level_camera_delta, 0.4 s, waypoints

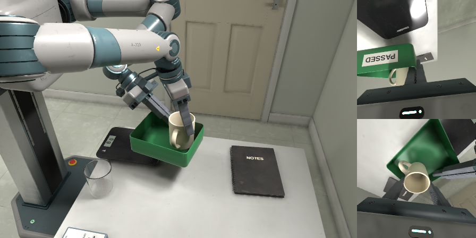R 22 524 686, 23 97 7, -30 0 95, 78. L -20 573 754, 72 62 -32, 41 0 91, 2. Camera 700, 0 60 80, 100 0 0

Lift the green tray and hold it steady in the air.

R500502500500500500490 L500500500500500500498
